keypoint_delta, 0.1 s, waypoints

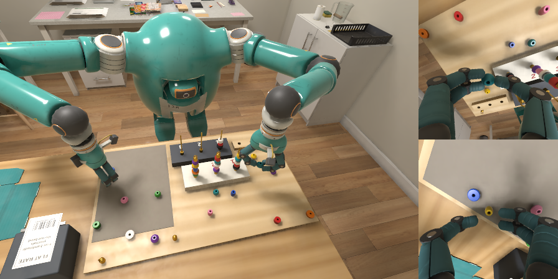R -305 576 356, 0 100 0, 78 0 -62, 31, tips 0 -25 129, 12 24 131, -12 24 130. L 174 501 357, 2 100 0, -98 2 19, 14, tips 0 18 130, 12 -13 131, -12 -13 131. Base. Camera 622, 4 74 67, 100 -5 0

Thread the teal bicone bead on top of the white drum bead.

R500500499496499502504500498t500500500i500500500m500500500 L480470519513500499487500505t500499498i500501499m500502499 B500500500
